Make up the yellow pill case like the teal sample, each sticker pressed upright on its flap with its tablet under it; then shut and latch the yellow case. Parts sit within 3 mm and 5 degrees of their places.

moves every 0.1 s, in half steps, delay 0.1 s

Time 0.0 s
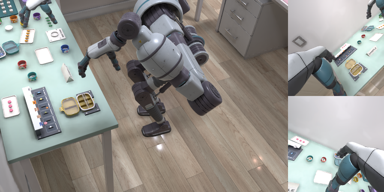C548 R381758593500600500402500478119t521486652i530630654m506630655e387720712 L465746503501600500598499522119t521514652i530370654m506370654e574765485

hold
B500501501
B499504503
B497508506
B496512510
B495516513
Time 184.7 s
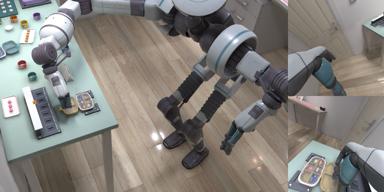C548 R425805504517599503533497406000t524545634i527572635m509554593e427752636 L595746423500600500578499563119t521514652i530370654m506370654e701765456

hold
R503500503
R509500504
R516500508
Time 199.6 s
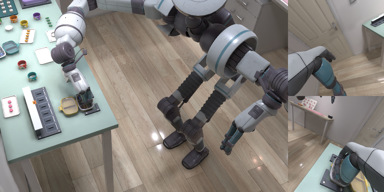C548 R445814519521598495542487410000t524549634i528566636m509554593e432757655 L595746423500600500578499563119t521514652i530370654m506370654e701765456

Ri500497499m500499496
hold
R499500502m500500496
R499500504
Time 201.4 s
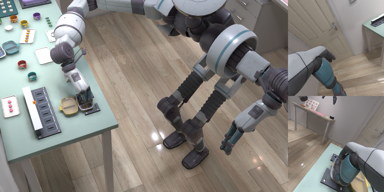C548 R445814520521598496545487412000t524549633i528565636m509555586e432758654 L595746423500600500578499563119t521514652i530370654m506370654e701765456

hold
hold
hold
hold
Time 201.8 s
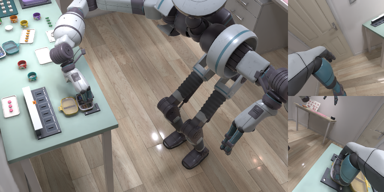C548 R445814520521598496547487413000t524549633i528565636m509555586e432758654 L595746423500600500578499563119t521514652i530370654m506370654e701765456

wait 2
R501500498501500502500
R501502498503500503500
R500502500506500502500
R500502500
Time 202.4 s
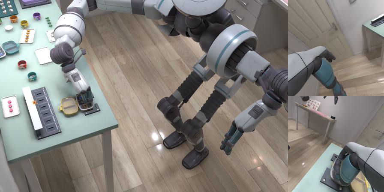C548 R445814520520598498547489412000t524549633i528565636m509555586e432758653 L595746423500600500578499563119t521514652i530370654m506370654e701765456

R500502500504500501500e497492495
R500502500503500503500e497490495
R501502498503500503500
R501504498504500501500
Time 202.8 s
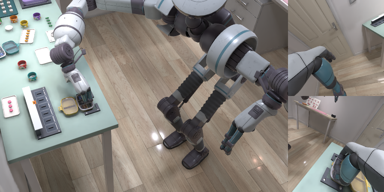C548 R445814520518598501547492412000t524549633i528565636m509555586e431756652 L595746423500600500578499563119t521514652i530370654m506370654e701765456

R500504500504500501500
hold
hold
hold
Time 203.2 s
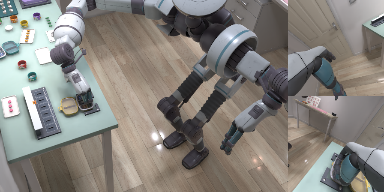C548 R445814520518598502547494412000t524549633i528565636m509555586e431756651 L595746423500600500578499563119t521514652i530370654m506370654e701765456

hold
hold
R500502500
R500500500
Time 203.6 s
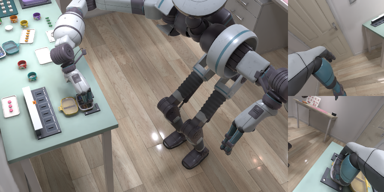C548 R445814520518598502547494412000t524549633i528565636m509555586e431756651 L595746423500600500578499563119t521514652i530370654m506370654e701765456

hold
hold
hold
R500500500
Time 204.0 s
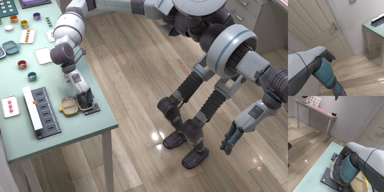C548 R445814520518598502547494412000t524549633i528565636m509555586e431756651 L595746423500600500578499563119t521514652i530370654m506370654e701765456

hold
hold
Rt500501499i500499499
Rt500498499i500503499m500500502
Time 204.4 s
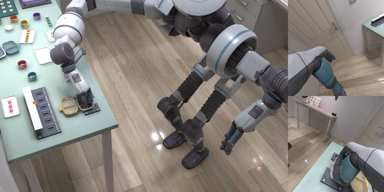C548 R445814520518598502547494412000t524549633i528565636m509555586e431756651 L595746423500600500578499563119t521514652i530370654m506370654e701765456

Rt500494500i499508500m500498505
Rt500493500i499509500
Rm500499504
Rm500501502
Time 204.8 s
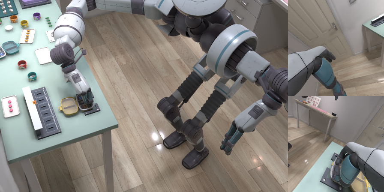C548 R445814520518598502547494412000t524543633i527574635m509553591e431756651 L595746423500600500578499563119t521514652i530370654m506370654e701765456

Rm500502502
hold
hold
hold
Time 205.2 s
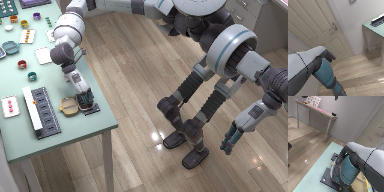C548 R445814520518598502547494412003t524541633i527575635m509555593e431756651 L595746423500600500578499563119t521514652i530370654m506370654e701765456

hold
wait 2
Rt501500501
hold
hold
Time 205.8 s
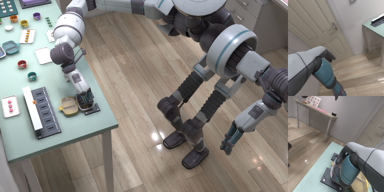C548 R445814520518598502547494412003t524542633i527575635m509555593e431756651 L595746423500600500578499563119t521514652i530370654m506370654e701765456

hold
R502500501498500499500
R502500501495500497500
R502500501493500496500
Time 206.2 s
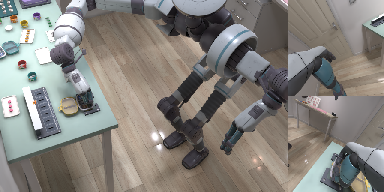C548 R445814520518598502547493412003t525542634i527575635m509555593e431756652 L595746423500600500578499563119t521514652i530370654m506370654e701765456

R501500502493500496500t499500500
R502500501492500498500
R502500501492500498500
R502500501493500496500
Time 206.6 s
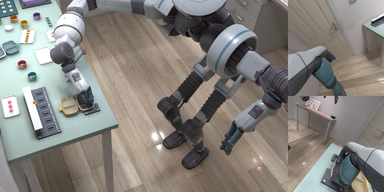C548 R445814520520598497547487412003t524542633i527575635m509555593e432757654 L595746423500600500578499563119t521514652i530370654m506370654e701765456

R502500501493500496500
R502500501495500497500
R502500501496500499500
hold
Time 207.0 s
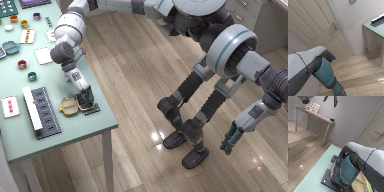C548 R446813520522597493546483413003t524542634i527575635m509555593e433758656 L595746423500600500578499563119t521514652i530370654m506370654e701765456

R502502501498500499500t501500500
hold
hold
hold
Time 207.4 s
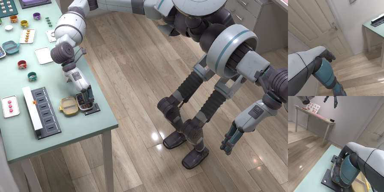C548 R446813520522597492547482413003t524542633i527575635m509555593e433759656 L595746423500600500578499563119t521514652i530370654m506370654e701765456

hold
hold
R506498493
R511496490
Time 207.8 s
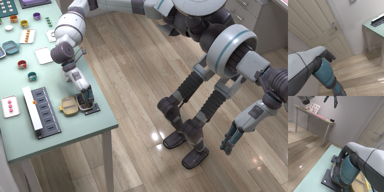C548 R446813520522597492547482413003t524542633i527575635m509555593e433759656 L595746423500600500578499563119t521514652i530370654m506370654e701765456

R510496492
R506498502500498500500
R497500512500492500500
R490500516498488499500
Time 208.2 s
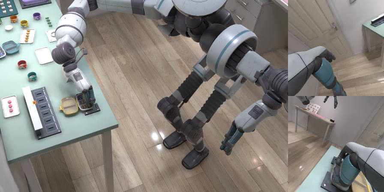C548 R448813519522597492547482414003t524542633i527575635m509555593e433759655 L595746423500600500578499563119t521514652i530370654m506370654e701765456

R486500515498488499500
R485500510500486500500e496496491
R484500506502486499500
R483500502502486501500
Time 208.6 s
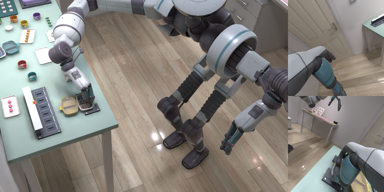C548 R445813522523597493555481419003t524542633i527575635m509555593e432759654 L595746423500600500578499563119t521514652i530370654m506370654e701765456

R485502500500490500500
R489500501500492500500
hold
hold
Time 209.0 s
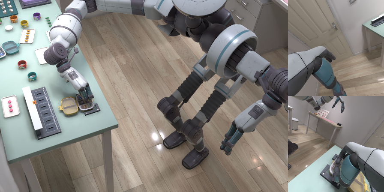C548 R442813522524597495561481423003t524542633i527575635m509555593e432759652 L595746423500600500578499563119t521514652i530370654m506370654e701765456

hold
hold
hold
R500502500500504500500
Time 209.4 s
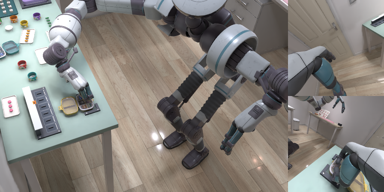C548 R442813522524597495561481423003t524542633i527575635m509555593e432759652 L595746423500600500578499563119t521514652i530370654m506370654e701765456

R502502499500506500500
R502500501500508500500
R502500499500508500500
R501500496500508500500
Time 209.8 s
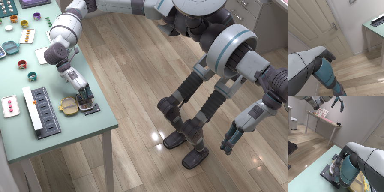C548 R443813522524597495557481420003t524542633i527575635m509555593e432759654 L595746423500600500578499563119t521514652i530370654m506370654e701765456

R502502492500508500500
R503500490500508500500
R504500486500506500500
hold
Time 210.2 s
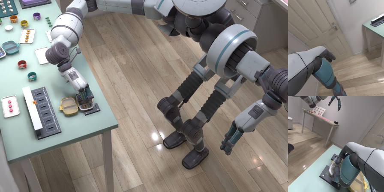C548 R443813520523597493553482417003t524542633i527575635m509555593e432759653 L595746423500600500578499563119t521514652i530370654m506370654e701765456

hold
hold
R500500500
hold
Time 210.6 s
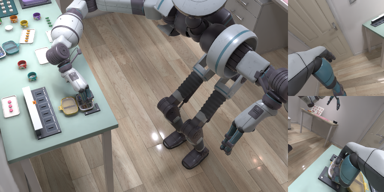C548 R443813520523597493552482417003t524542633i527575635m509555593e432759653 L595746423500600500578499563119t521514652i530370654m506370654e701765456

hold
R499500498t500504500i501496500
R497500497t500505500i501495500
hold
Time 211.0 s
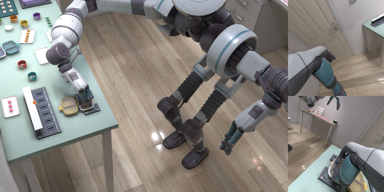C548 R443813519523597493553482417002t524542633i527574635m509555593e432759653 L595746423500600500578499563119t521514652i530370654m506370654e701765456

R498500499t500504500i500495500
Rt500503500i500495500
Rt499504500i500495500
Rt499504500
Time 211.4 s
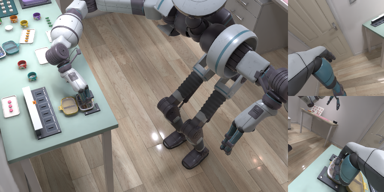C548 R443813519523597493553482417000t524548634i527568636m509555593e432759653 L595746423500600500578499563119t521514652i530370654m506370654e701765456

Rt500502499i500498499m500500499
Rt501502498i501497498m500500496
Rt501502498
Rm500500496
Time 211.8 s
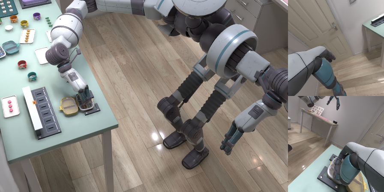C548 R443813519523597493553482417000t524549633i528566635m509555590e432759653 L595746423500600500578499563119t521514652i530370654m506370654e701765456

Rm500500496
R500500500500502500500
R500500500500504500500
R500500500500508500500
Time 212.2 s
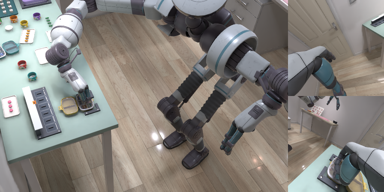C548 R443813519523597493552482416000t524549633i528566635m509555586e432759653 L595746423500600500578499563119t521514652i530370654m506370654e701765456

R502500501500512500500
R502500501500514500500
R502500501500514500500
R500498500500514500500
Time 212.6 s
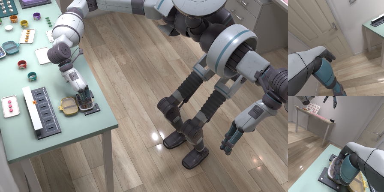C548 R443813519523597491545482412000t524549633i528566635m509555586e433759656 L595746423500600500578499563119t521514652i530370654m506370654e701765456

R502498501498514499500e505486520
R502500501498514499500
R502500501500514500500
R502500501500514500500
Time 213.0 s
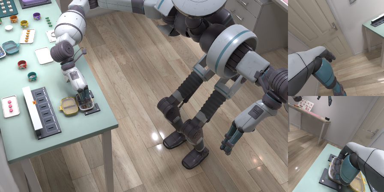C548 R443813519522597489536481409000t524549633i528566635m509555586e434757659 L595746423500600500578499563119t521514652i530370654m506370654e701765456

R500500500500516500500
R502502501500514500500
R502500501500514500500
R502500501500514500500
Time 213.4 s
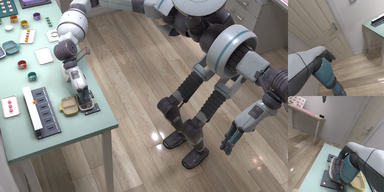C548 R443813519521597487527482405000t524549633i528566635m509555586e435756662 L595746423500600500578499563119t521514652i530370654m506370654e701765456

R502498501500514500500
R502500501499514502500
R500500500499514502500
R502502501500514500500
